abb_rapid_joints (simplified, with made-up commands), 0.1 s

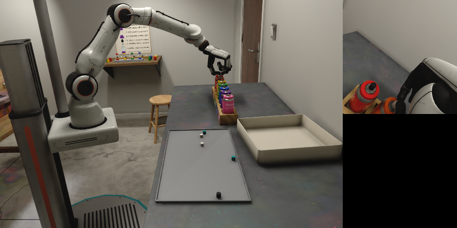R joints -17 32 80 -48 42 46, 810 159 144, 9 -2 -100, 96 -27 10, 0, tips 24 56 151, 26 78 155, 9 62 103, -14 57 91, -30 56 82. Torso joints 480. Base. Camera 141 -1244 517, 23 90 -36, 96 -27 -6
MoveAbsJ [-16.8,32.3,79.6,-48.1,42.0,46.0], v10, fine, tool0;
g_MoveTo 0.0;
Set_thumb [24.2,56.2,151.4];
Set_index [26.4,77.8,155.5];
Set_middle [8.8,61.7,102.6];
Set_ring [-14.0,57.1,90.9];
Set_little [-30.2,55.8,82.0];
Set_torso [480.0];
Set_base [0.0,0.0,0.0];

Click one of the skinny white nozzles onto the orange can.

MoveAbsJ [-16.8,31.7,79.7,-48.0,43.0,44.9], v30, fine, tool0;
g_MoveTo 9.7;
Set_thumb [24.2,43.4,154.8];
Set_index [24.8,88.7,156.8];
Set_middle [8.8,61.8,105.1];
Set_ring [-14.1,57.2,93.3];
Set_little [-30.3,56.0,84.0];
Set_base [0.0,-0.2,0.0];
